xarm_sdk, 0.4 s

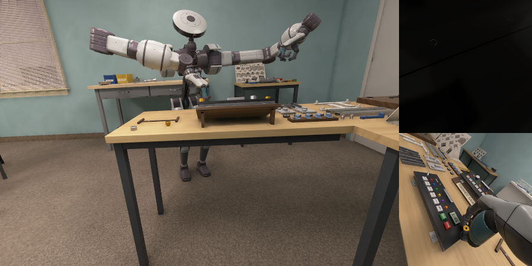R 637 -90 812, 4 1 -100, 96 28 4, 10, tips 22 42 152, 34 72 154, 8 72 154. L 521 570 1019, -1 0 -100, 33 94 0, 4, tips 25 -41 134, 26 -75 135, 9 -54 93. Base. Camera 1579 -406 969, -91 28 -31, 31 95 -5
right.set_servo_cartesian([637.2, -90.4, 811.5, 177.5, -0.1, 106.1])
right.set_gripper_position(68)
right.move_thumb(21.9, 42.0, 152.5)
right.move_index(34.2, 71.7, 153.6)
right.move_middle(8.0, 72.1, 153.7)
left.set_servo_cartesian([520.7, 569.7, 1018.6, 179.9, -0.5, 160.9])
left.set_gripper_position(26)
left.move_thumb(24.7, -40.7, 133.7)
left.move_index(26.5, -75.5, 135.4)
left.move_middle(8.7, -53.9, 92.6)
base.move(0.0, 0.0, 0.0)

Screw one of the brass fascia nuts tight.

right.set_servo_cartesian([639.2, -89.3, 811.2, 177.6, 0.2, 57.5])
right.set_gripper_position(0)
right.move_thumb(24.7, 70.9, 141.0)
right.move_index(31.3, 58.2, 148.0)
right.move_middle(7.5, 58.7, 147.6)
left.set_servo_cartesian([521.2, 569.9, 1018.3, 180.0, -0.5, 160.9])
left.move_thumb(24.6, -40.5, 133.7)
left.move_index(26.1, -75.5, 135.4)
left.move_middle(8.6, -54.5, 92.4)
base.move(0.0, 0.1, 0.0)
